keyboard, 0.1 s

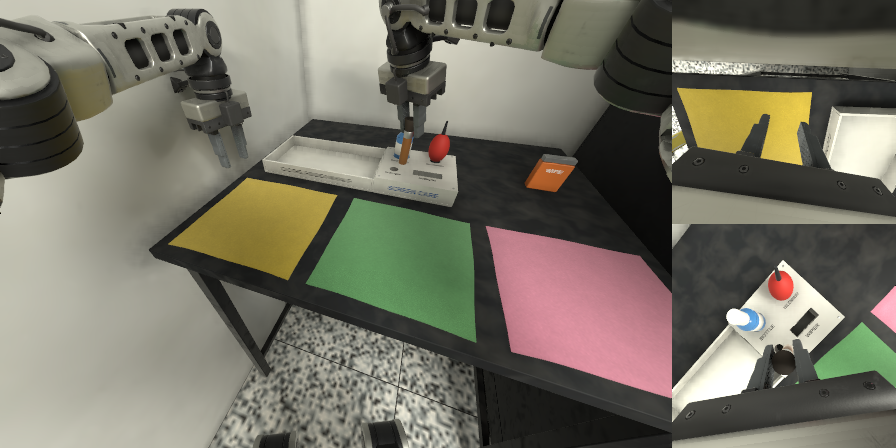R 159 178 496, 29 93 21, 59 0 -80, 25. L -224 233 478, 0 100 0, 50 0 87, 40. Base. Head -5 42. Camera 1122, 0 67 74, 100 0 0

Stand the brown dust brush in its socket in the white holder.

R> a4 f5 w2 q1 x17
